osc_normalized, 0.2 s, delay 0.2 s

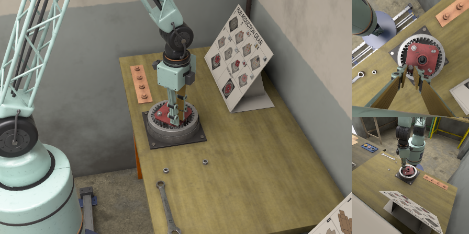R 149 -531 898, 0 0 -100, 72 -69 0, 23. Camera -1043 -289 1938, 74 -15 -65, -21 -98 -1

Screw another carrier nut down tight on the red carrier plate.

[0.016, 0.007, -0.001, 0.001, 0.002, 0.441, 0.74]
